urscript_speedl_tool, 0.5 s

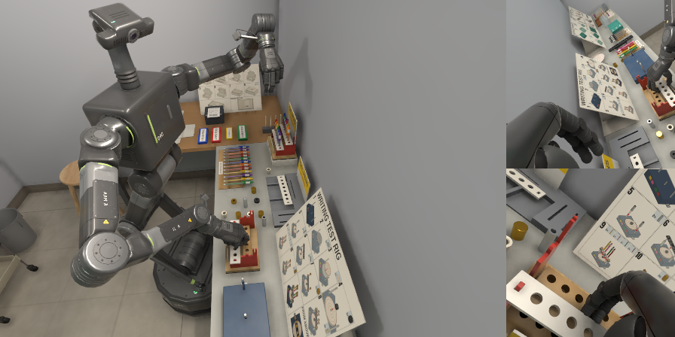R -104 859 544, 2 100 2, 100 -2 8, 32, tips 15 23 124, 24 70 125, 6 70 125, -10 42 56, -22 42 51. L 33 441 929, -2 100 -5, -24 4 97, 13, tips 15 -33 125, 23 -61 126, 6 -61 125, -10 -40 66, -21 -39 60. Base. Camera 928, -3 67 74, 100 4 0

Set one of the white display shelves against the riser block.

speedl(in_tool([0.000, -0.001, 0.000, 0.00, 0.00, 0.00]), a=5) # right
rq_move(141) # right
set_thumb([-0.003, -0.034, 0.005]) # right
set_index([0.002, 0.019, 0.002]) # right
set_middle([0.001, 0.023, 0.004]) # right
set_ring([0.000, 0.000, 0.000]) # right
set_little([0.000, 0.000, 0.000]) # right
speedl(in_tool([0.000, 0.000, 0.000, 0.00, 0.00, 0.00]), a=5) # left
rq_move(219) # left
set_thumb([0.000, 0.000, 0.000]) # left
set_index([0.000, 0.000, 0.000]) # left
set_middle([0.000, 0.000, 0.000]) # left
set_ring([0.000, 0.000, 0.000]) # left
set_little([0.000, 0.000, 0.000]) # left
set_base([0.000, 0.000, 0.000])
